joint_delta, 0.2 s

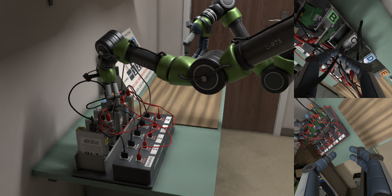R joints 22 5 137 61 -102 138, 470 -222 308, 27 27 -92, -52 -77 -38, 32, tips 0 -25 145, 12 24 147, -12 24 147. L joints -17 47 54 19 -72 145, 728 -10 182, -6 8 -100, 63 -77 -10, 10, tips 0 -2 141, 12 -15 144, -12 -42 147. Torso joints 722. Base. Camera 329 954 690, 24 -87 -43, -97 -25 -2

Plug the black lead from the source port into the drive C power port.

R501502496502498503505t500497500i500504500m500504500 L500501514497485505490t500482488i500531483m500500500 B500500500
